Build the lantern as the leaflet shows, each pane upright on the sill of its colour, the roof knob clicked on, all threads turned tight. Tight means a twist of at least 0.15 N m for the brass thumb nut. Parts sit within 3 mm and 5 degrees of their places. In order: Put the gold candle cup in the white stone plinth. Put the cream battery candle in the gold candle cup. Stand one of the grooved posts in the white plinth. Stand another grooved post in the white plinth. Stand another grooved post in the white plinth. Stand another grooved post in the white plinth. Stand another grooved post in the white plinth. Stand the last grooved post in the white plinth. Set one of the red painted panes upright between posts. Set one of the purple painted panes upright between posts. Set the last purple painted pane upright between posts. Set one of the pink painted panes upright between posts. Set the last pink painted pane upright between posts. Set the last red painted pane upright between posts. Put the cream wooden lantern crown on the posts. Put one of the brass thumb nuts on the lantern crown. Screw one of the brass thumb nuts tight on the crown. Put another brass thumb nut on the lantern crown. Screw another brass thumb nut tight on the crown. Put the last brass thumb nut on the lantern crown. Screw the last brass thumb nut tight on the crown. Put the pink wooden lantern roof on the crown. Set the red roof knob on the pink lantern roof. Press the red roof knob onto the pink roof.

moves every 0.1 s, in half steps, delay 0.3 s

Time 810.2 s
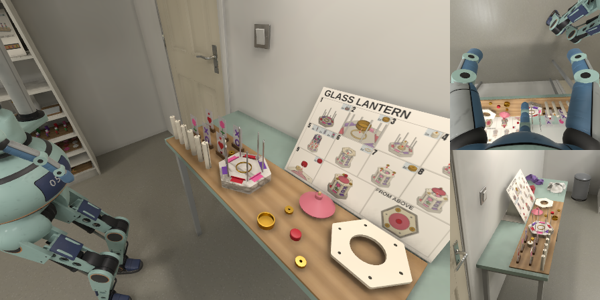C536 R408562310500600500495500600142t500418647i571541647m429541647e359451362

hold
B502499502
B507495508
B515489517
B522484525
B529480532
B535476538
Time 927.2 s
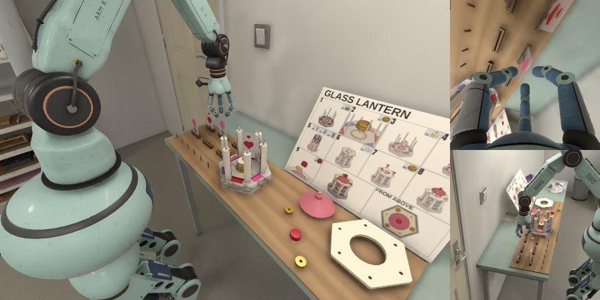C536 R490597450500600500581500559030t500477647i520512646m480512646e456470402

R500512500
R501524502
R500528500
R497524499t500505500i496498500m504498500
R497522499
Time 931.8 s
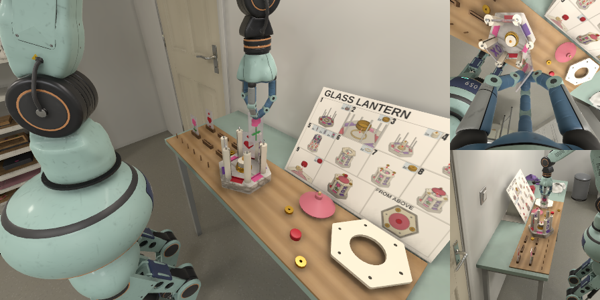C536 R517565377500600500561500420000t500491646i505504645m495504646e448451364

R500512500
R500522500503498501500
R500524500
R499520498502498499500
R500518500
R500512500
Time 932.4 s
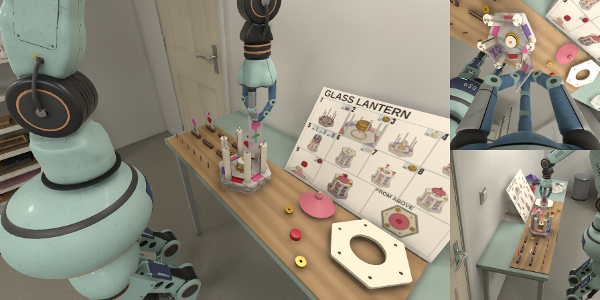C536 R517568378500600501561501421000t500491646i505504645m495504646e449452364

R500506500
hold
hold
hold
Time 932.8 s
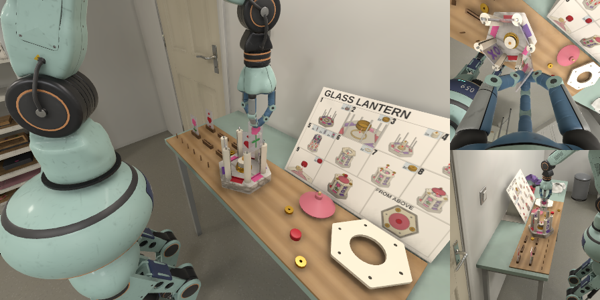C536 R517571377500600501562501421000t500491646i505504645m495504646e452453365

hold
R500518500
R500538500
R500550500
R500556500
R500558500
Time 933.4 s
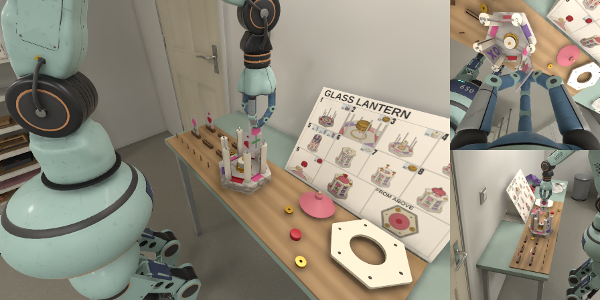C536 R517574377500600501562501421000t500491646i505504645m495504646e454454365

R500558500
R500552500
R500546500
R498534501500500500500
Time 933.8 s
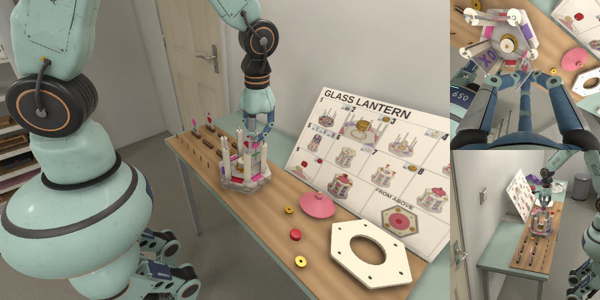C536 R517587377500600501562501421000t500491646i505504645m495504646e462459367

R498522501
R500510500
hold
hold
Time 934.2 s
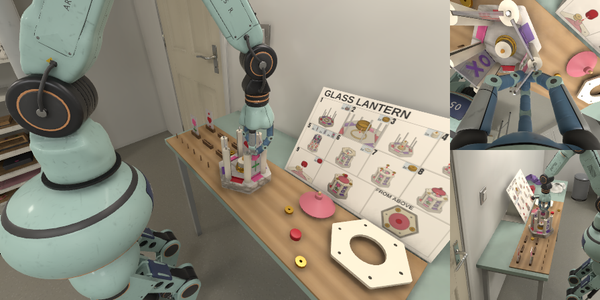C536 R517596378500600501562501421000t500491646i505504645m495504646e467463368

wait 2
Rt500512493i485491490m515491489
R500498500t500500499i499500500m501500500
Rt500498500i502501500m498501500
Rt500496500i503502500m497502500
Ri503502499m497502499
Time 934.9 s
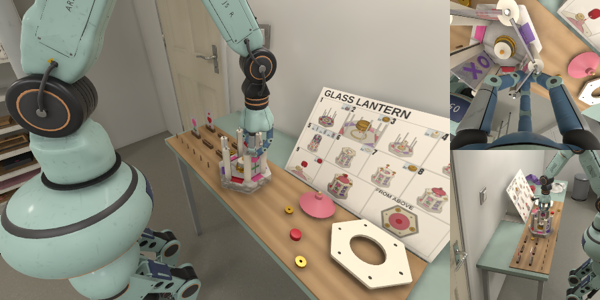C536 R517596378500600501562501421000t500491646i505505645m494504646e468463368

hold
R500496500
R500478500t500499500i503501501m497501501
R500456500i504500501m497501501
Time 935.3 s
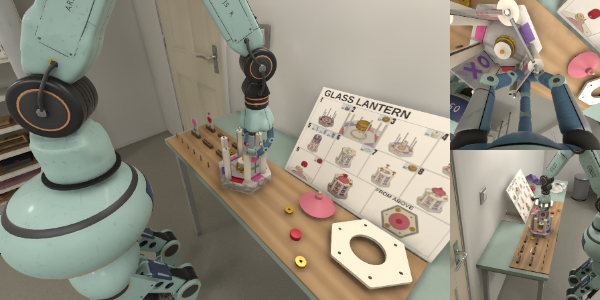C536 R517596377500600501562501421007t500487646i508507645m491506646e467463368

R499440503500498500500
R493436510500494500500t500493500i507503501m493503500
R478448532500482500500t500492500i508504501m492504500
R456464558498470501500
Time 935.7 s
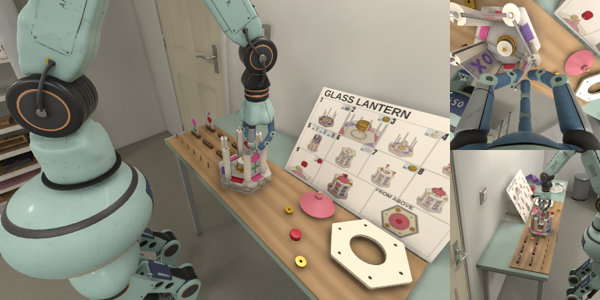C536 R517588378500600501562501422012t500486646i512507646m488508646e462459367

R441482582498458501500
R432496596500448500500
R429508599500446500500
R427514600501446502500
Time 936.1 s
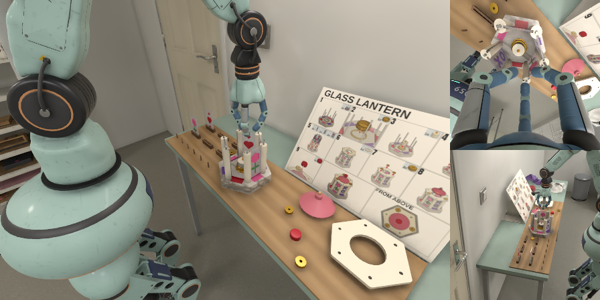C536 R508579389500600500578500437028t500478646i519511647m481511646e451454369

R428518602501446502500
R427520600501446502500
R427524600503446501500
R427526600503446501500
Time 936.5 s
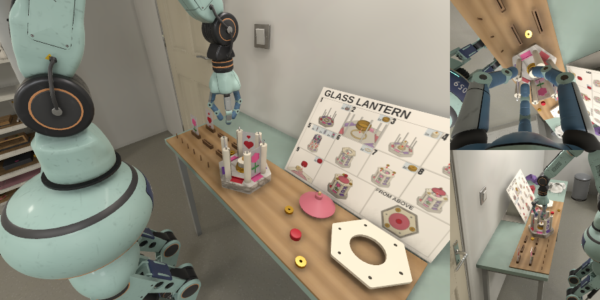C536 R495581408500600500595500468029t500478646i520511647m480512646e448453374

R427528600501446502500
R429530599501448502500
R432532596501450502500
R435532592503452501500
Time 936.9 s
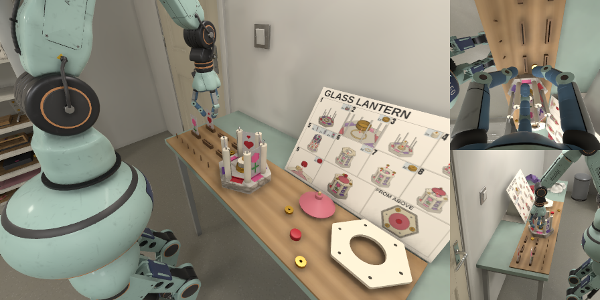C536 R477587433500600499599500514029t500478646i520511647m480512646e445457388

R442530580503456501500
R453526566501464502500
R468522546501476502500
R481516526503486501500
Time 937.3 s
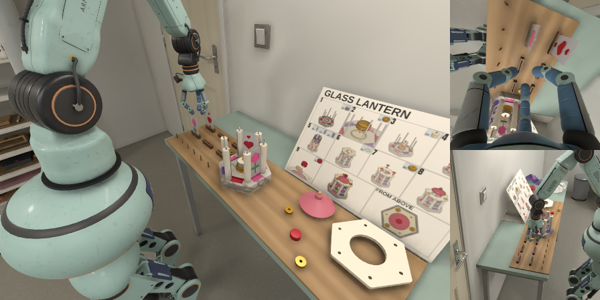C536 R463593452500600499588500548029t500478646i520511647m480512646e443463401

R490508511
hold
R500500500500500500500
hold
